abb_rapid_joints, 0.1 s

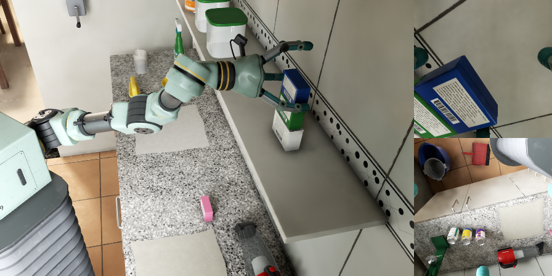R joints 160 37 -109 93 -95 150 87, 302 -217 1501, 0 0 -100, 0 100 0, 142, tips 0 -82 147, 71 41 147, -71 41 147. L joints 111 15 -41 45 22 -100 -113, 720 400 1643, 71 69 -12, 8 9 99, 126, tips 0 71 147, 61 -36 147, -62 -36 147. Torso joints 494. Camera 921 -308 2069, -39 65 -65, 85 53 3
T_ROB_R: MoveAbsJ [160.3,37.4,-108.8,92.7,-94.9,149.6,86.7], vmax, fine, tool0;
T_ROB_R: g_MoveTo 142.1;
T_ROB_R: Set_thumb [0.0,-81.8,146.7];
T_ROB_R: Set_index [70.7,40.8,146.7];
T_ROB_R: Set_middle [-70.7,40.8,146.7];
T_ROB_L: MoveAbsJ [110.6,15.1,-41.1,45.3,22.3,-99.6,-112.5], vmax, fine, tool0;
T_ROB_L: g_MoveTo 126.2;
T_ROB_L: Set_thumb [0.0,71.1,146.5];
T_ROB_L: Set_index [61.5,-35.8,146.9];
T_ROB_L: Set_middle [-61.5,-35.6,146.8];
Set_torso [493.7];

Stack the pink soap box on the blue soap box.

T_ROB_R: MoveAbsJ [160.4,37.5,-108.8,92.7,-94.9,149.6,86.6], vmax, fine, tool0;
T_ROB_L: MoveAbsJ [109.3,14.4,-38.0,52.6,23.9,-108.5,-110.7], vmax, fine, tool0;
T_ROB_L: g_MoveTo 125.6;
T_ROB_L: Set_thumb [0.0,71.0,146.6];
T_ROB_L: Set_index [61.0,-35.7,147.0];
T_ROB_L: Set_middle [-61.2,-35.3,146.9];
